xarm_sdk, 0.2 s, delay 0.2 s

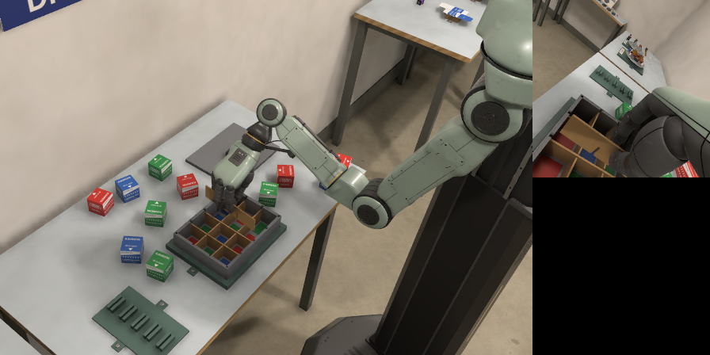R 358 -432 128, 11 -4 -99, 98 20 10, 0, tips 20 46 148, 31 63 149, 8 64 149, -13 51 68. Base. Camera 987 362 1189, -50 -53 -69, -78 62 9
arm.set_servo_cartesian([357.8, -432.2, 128.2, 174.3, 3.3, 101.2])
arm.set_gripper_position(0)
arm.move_thumb(19.7, 46.3, 147.8)
arm.move_index(31.1, 63.2, 149.4)
arm.move_middle(7.9, 63.9, 149.3)
arm.move_ring(-13.4, 50.7, 67.7)
base.move(0.0, 0.0, 0.0)

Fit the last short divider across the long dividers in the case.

arm.set_servo_cartesian([308.9, -436.8, 119.1, 174.8, 2.9, 105.6])
arm.move_thumb(20.7, 58.6, 143.4)
arm.move_index(29.5, 56.9, 146.9)
arm.move_middle(7.9, 58.9, 146.1)
arm.move_ring(-13.4, 50.7, 67.6)
